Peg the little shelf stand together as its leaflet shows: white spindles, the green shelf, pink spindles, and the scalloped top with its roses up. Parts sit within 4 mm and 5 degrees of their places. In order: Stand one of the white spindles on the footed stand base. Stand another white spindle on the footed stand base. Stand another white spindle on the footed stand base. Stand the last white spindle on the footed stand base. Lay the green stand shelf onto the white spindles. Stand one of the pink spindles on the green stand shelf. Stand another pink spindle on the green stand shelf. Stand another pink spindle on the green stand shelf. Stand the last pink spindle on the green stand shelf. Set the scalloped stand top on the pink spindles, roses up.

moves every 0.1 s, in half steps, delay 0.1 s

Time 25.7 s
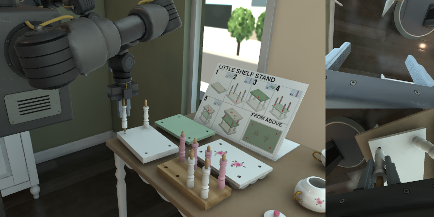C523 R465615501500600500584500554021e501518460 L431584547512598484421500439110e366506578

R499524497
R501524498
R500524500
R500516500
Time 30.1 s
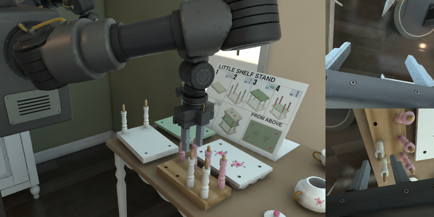C523 R525605421500600500579500561041e539511368 L431584546512598484421500439110e366506578

R501582498
R500564500e507538513
R498542499503500499460
R500520500
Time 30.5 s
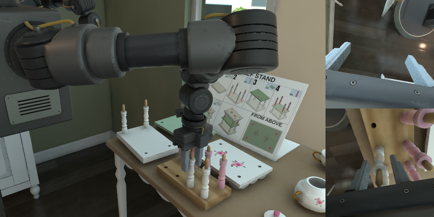C523 R525621421500600499579501561041e541522371 L432584546512598484421500439110e366506578

R498510499
hold
R500502500
hold
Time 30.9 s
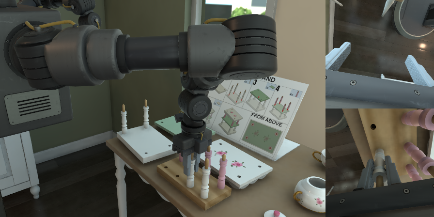C523 R525624421500600501579499561021e541523371 L431584546512598484421500439110e366506578

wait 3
R500486500
R500470500
R499450502
R492440510
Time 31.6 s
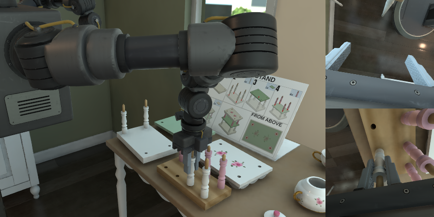C523 R525621421500600501579499562021e541522370 L432584546512598484421500439110e366506578

R477438533497502501500
R460448560e501454573
R450458582500504500500e496460603
R446468594500504500500e492466610
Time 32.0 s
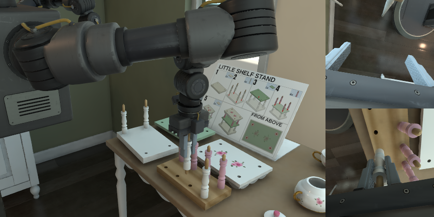C523 R522611425500600500579500561021e540514376 L431584546512598484421500439110e366506578

R451478598500506500500e488478614
R455486603500506500500e482488616
R465496606502508501500e476494610
R475506609502506501500
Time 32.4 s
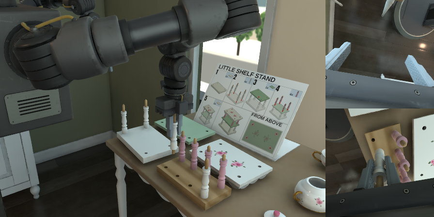C523 R512605446500600500582500558021e538509399 L431584546512598484421500439110e366506578

R492516607500506500500
R503524602
R512526577
R514522549503500499500
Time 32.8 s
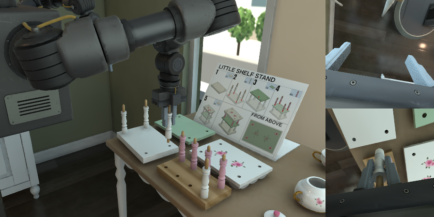C523 R509607465500600499584501554021e533511419 L431584547512598484421500439110e366506578

R511512522
hold
hold
hold
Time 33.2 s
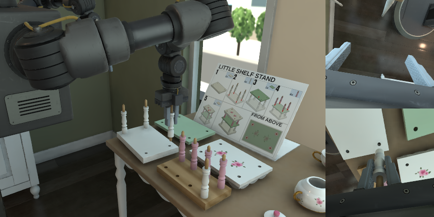C523 R511611475500600500584500554021e531514424 L432584546512598484421500439110e366506578

hold
R498510504
R496518507
R493524508
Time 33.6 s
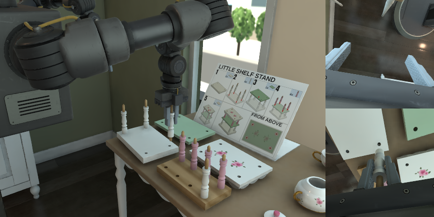C523 R511611475500600500584500554021e531514424 L431584547512598484421500439110e366506578

R495524509
R497524505
R499522502
R498522499
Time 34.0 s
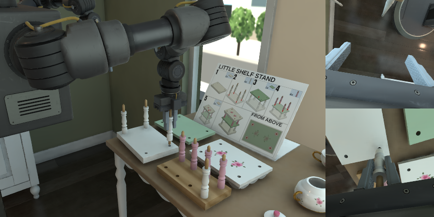C523 R510616476500600500584500554021e531518427 L431584547512598484421500439110e366506578

R500524500
R500524500
R500520500
R500512500
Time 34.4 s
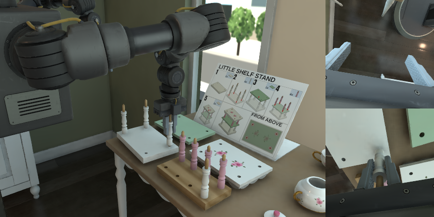C523 R510621476500600500584500554021e531521428 L431584546512598484421500439110e366506578

hold
hold
hold
R500504500500500500517
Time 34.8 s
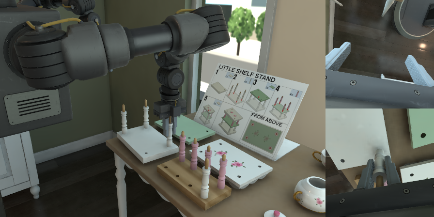C523 R510622476500600500584500554021e531522428 L431584546512598484421500439110e366506578

hold
hold
hold
R500496500
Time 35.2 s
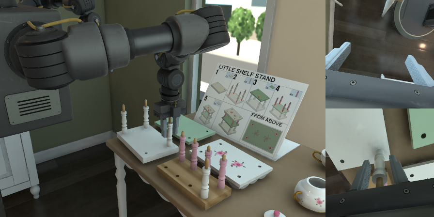C523 R510622476500600500584500554038e531523428 L431584546512598484421500439110e366506578

R500480500
R501462498
R501438498
R501426494499500502503
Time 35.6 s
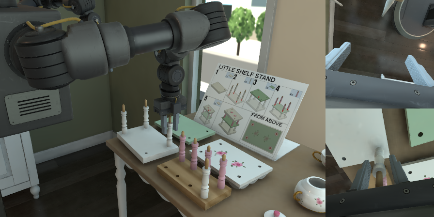C523 R510619476500600500584499554038e531520427 L431584547512598484421500439110e366506578

R510432469e507442463
R522450439e519454435
R533466411500498500500
R540476397500496500500
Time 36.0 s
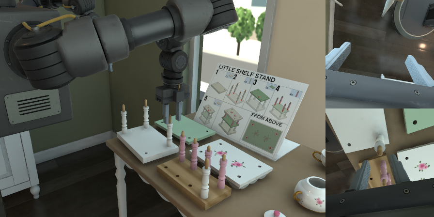C523 R512606471500600500584500554041e532510420 L431584547513598484421500439110e366506578

R542482391500496500500
R540484390500494500500
R539488391497494501500
R542490391497494501500
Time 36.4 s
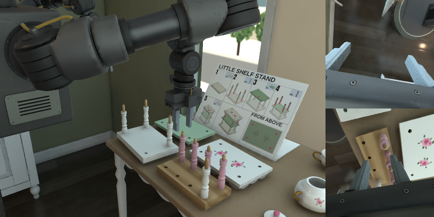C523 R521601447500600501582499557041e538507397 L432584546512598484421500439110e366506578

R542492391500494500500e500498379
R542492391500494500500
R539494391
R537498395
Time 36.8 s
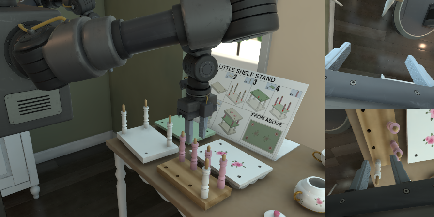C523 R528600427500600501580499560041e538507372 L432584546512598484421500439110e366506578

R528498420498498499500
R521500445
R510498474
R505500491
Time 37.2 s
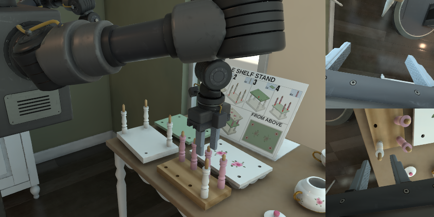C523 R534599409500600500579500561041e535510353 L431584546512598484421500439110e366506578

hold
R500500500
hold
R498506499
R500518500
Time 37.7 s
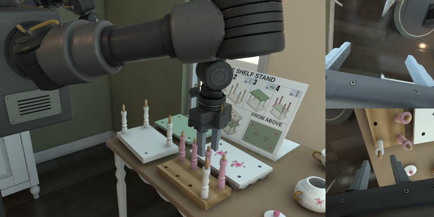C523 R534599409500600500579500561041e534511352 L431584546512598484421500439110e366506578

R500540500e506514506
R500566500e510528510
R500582500e513540514
R500588500
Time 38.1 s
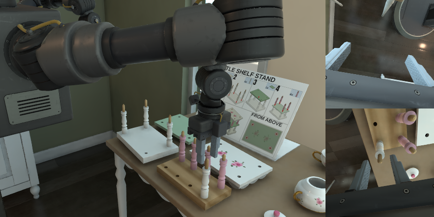C523 R534607409500600500579500561041e536514354 L431584546512598484421500439110e366506578

R500574500e510554508
R500552500e505548498
R500530500502500501460e502528496
R500516500
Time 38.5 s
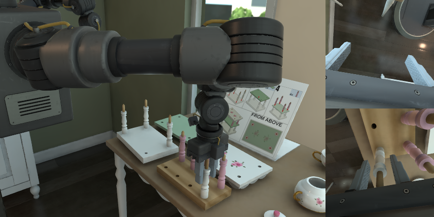C523 R534622409500600499579500561041e538524356 L432584546512598484421500439110e366507578

R500508500
hold
hold
hold
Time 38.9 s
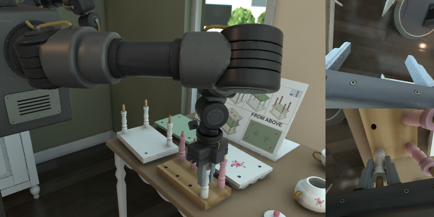C523 R534624409499600500579500561021e538525356 L431584546512598484421500439110e366506578

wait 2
R500484500 L512504491
R500468500 L528508479
R499454502 L550514459496502498500
R494448506 L569518444493504496500
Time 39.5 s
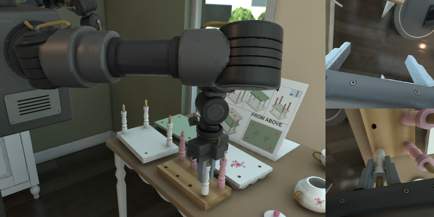C523 R534620409500600500579500561021e538524355 L435585544512598484421500439110e369506578

R477452526 L581522435492506493500
R457466549498502499500 L584524434490506492500e588512489
R440478572498504499500 L585526432489508492500
R431486581500504500500e515478606 L586526435489508492500
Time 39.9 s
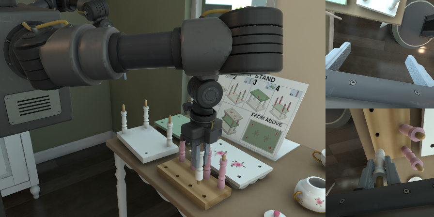C523 R528612415500600500580500561021e538519359 L451590530515596478418500442110e386508576

R427492583502504501500e510482610 L583526436490506492500
R427496583502504501500e505486617 L577524438492504493500
R428500581499506502500 L559520450
R427500583500506500500 L541514467
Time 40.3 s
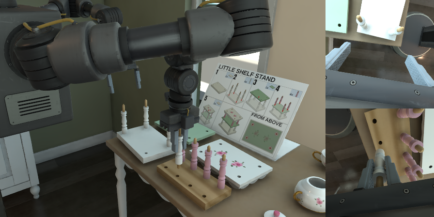C523 R514610432500600500581500558021e541515381 L467595518518594471416499446110e403513572

R424500584500506500500 L521506486
R423500586502504501500
R428500582502504501500e468498613
R433502577500504500500e465496606
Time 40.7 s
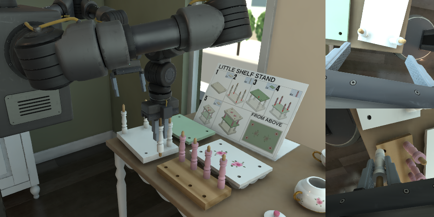C523 R502610447500600500583500555021e538515407 L471596515518594471416499446110e410515570

R447502560e469498581
R464502542e475502555
R482500520
R494498506
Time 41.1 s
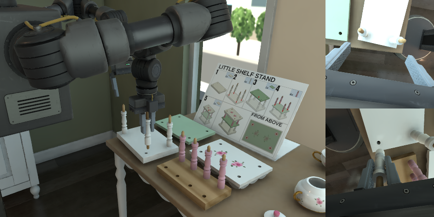C523 R490611461500600499584500554021e531515424 L470596515518594471416500446110e409515570

hold
hold
hold
R498508504
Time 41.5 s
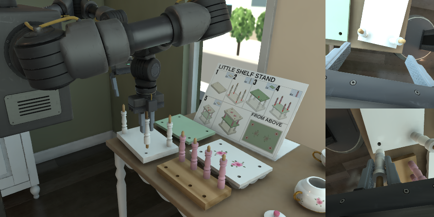C523 R490611461500600500584500554021e531515425 L470596515518594471416500446110e409515570

R494518506
R493524508
R493526508
R494524506
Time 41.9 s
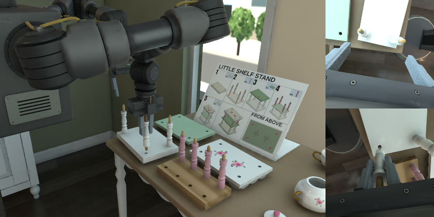C523 R489614462500600500584500554021e530517427 L470596515518594471416500446110e409515570

R498522504
R500522500
R500524500
R500524500
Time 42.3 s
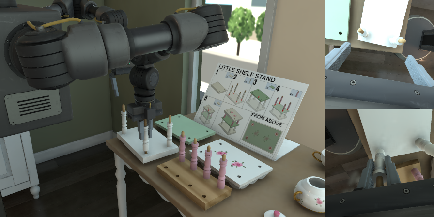C523 R489619463500600500584500554021e530522429 L470596515518594471416500446110e409515570

R500520500
R500512500
R500504500
hold
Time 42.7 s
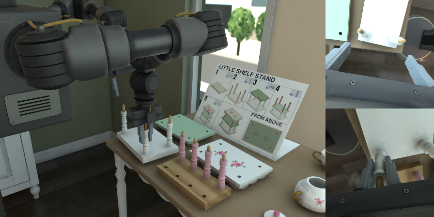C523 R489622463500600500584500554021e530525429 L470596515518594471416500446110e409515570

hold
R500504500500500500517
hold
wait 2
R500498500 L502502501
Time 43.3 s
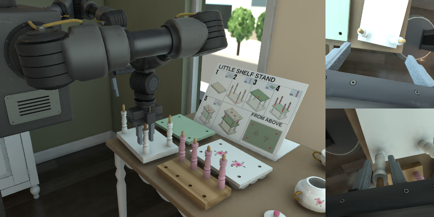C523 R488623463500600500584500554038e530525429 L470596515518594471416500446110e409515570

R499482497 L511510508
R501460498 L525522521502500501500
R502430501 L547540539505498503500
R504406502499500502540 L565556556509498505500
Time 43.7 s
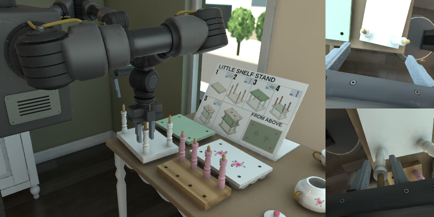C523 R488620463500600500584500554038e530522429 L472597516518594471416500446110e411516569

R520396504501500503540e500410463 L574566565511496508500
R544406508502498501540 L574568568515494510500
R571438516504498502540 L574570565518492510500
R592470523503496504540 L575570566518492510500
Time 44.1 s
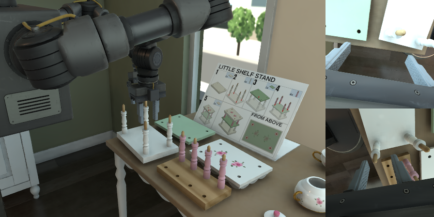C523 R491602463500600501584500554045e530506422 L485608527514596477417499444110e422522563

R603506529503496504540 L574570565516494509500
R604528534505496503532 L568570562514494508500
R598544538505496503500 L554556548
R593552539505496503500 L537538532
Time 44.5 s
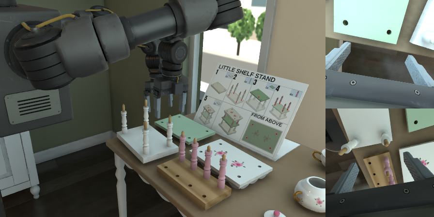C523 R512599469497600503583501556098e534508414 L501624541507599488420499440110e438530549

R584558542505494503500 L518518517503500499500
R580564546506494501500
R576570553506496501500e491548541
R571574557506496501500
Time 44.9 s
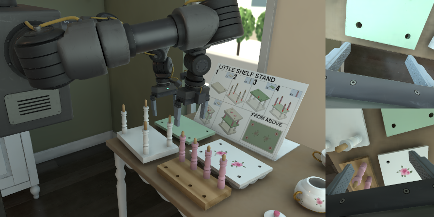C523 R528608476494600506581501559110e535517416 L506629545507599490421499439110e444535542

R564574562
R552572563504498500500 L500500500
R535558553
R520542538
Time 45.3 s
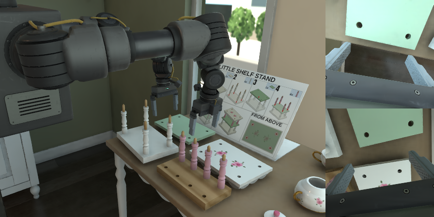C523 R542622487492599508579501561110e531528429 L506629545507599490421500439110e444535543

R508520523
hold
hold
R499500502 L500500500
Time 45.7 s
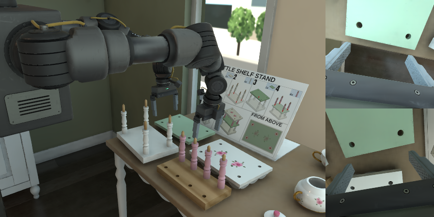C523 R546630494492599509579500561110e527534435 L506630545507599490421500439110e444535543

R499500502
R499504502 L500504500
R499512502 L499512497
R499522502 L499520497
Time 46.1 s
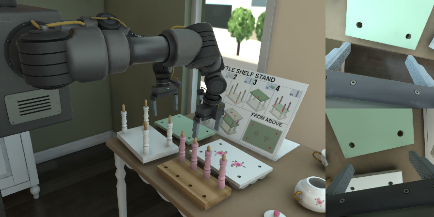C523 R546630494493599510579500561110e527534435 L506630545507599490421500439110e444536542

R499528502500498500500 L499526497500498500500
R500532500 L501530498
R500534500 L499534497
R500530500 L501530498
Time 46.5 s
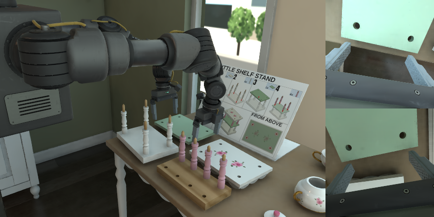C523 R546635494492599510579500562110e526538437 L506635545507599490421499439110e444539541

R497524501 L501524498
R495514504 L502514496
R493506508 L506506494
R492502510 L508502490
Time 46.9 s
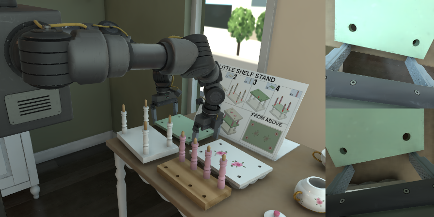C523 R546640494492599510579500562110e524541438 L506640544507599490421500439110e445543539

R493500508 L508500490
R493500505 L505500491
R492500507
L505500491
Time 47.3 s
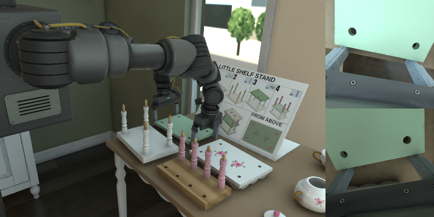C523 R545640495493599509579500561110e523542439 L507640544507599491421500438110e446544538

hold
hold
R493492508 L505492491499500497500
R493480508 L505480491
R492460507 L507460492
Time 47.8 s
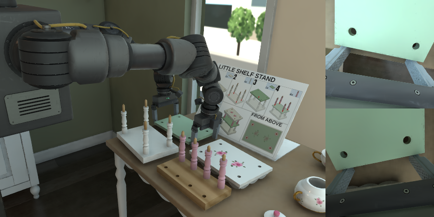C523 R545640495493599509579500562110e523542439 L507640544507599491421500438110e446543538

R490442506 L505440491
R489422503 L503422490
R484412500501502503500 L500410487498502499500
R480406496 L497406485498504499500
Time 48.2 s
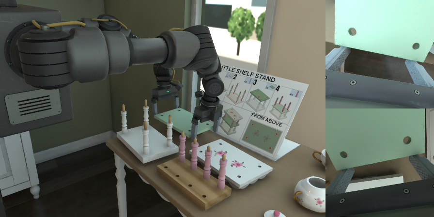C523 R545630495494599509579500561110e526534437 L507630543507599492421500438110e445535541

R473406492501504503500 L493408480
R465412485 L485414473496504498500
R455416478504504502500 L477416467496504498500
R446428470504504502500 L466428458496504498500
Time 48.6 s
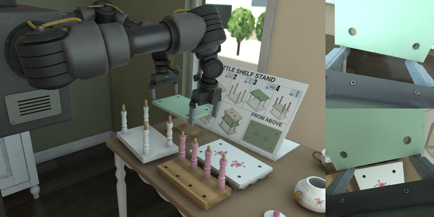C523 R541613492494599508580500559110e529521430 L504612541506599492420500440110e441522546

R438440464503504504500 L458440452496504498500
R431456455501504503500 L451456444496504498500
R426466453503504504500 L446466441496504498500
R422478451503504504500 L442478439496504498500
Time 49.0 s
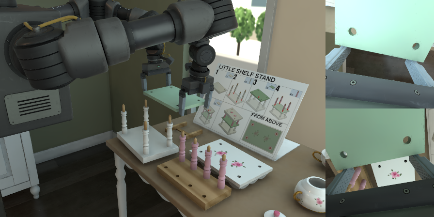C523 R532602485494599509582500557110e533512419 L497601535506599491418500443110e433513552

R420486450 L441484436496504498500
R420494450501502503500 L440492435496504498500e474488518
R424498452503502504500 L441498438
R432500458 L448500442496502498500
